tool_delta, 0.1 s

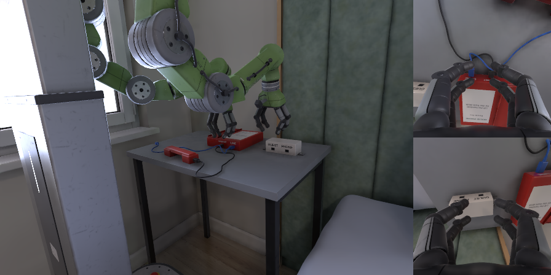R 235 184 862, 10 97 22, -72 -9 69, 46, tips 19 -31 147, 18 31 146, -18 31 147, -18 -31 147. L 48 212 929, -1 100 -3, -79 1 61, 28, tips 18 22 147, 18 -22 147, -18 -23 147, -18 23 147. Base. Camera 1007, -2 23 97, 100 7 0

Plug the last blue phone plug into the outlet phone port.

R514454489510487508499t500499500i500500500m500499500r500500500 L487544495501490485501t500500500i500500500m500500500r500500500 B500500500
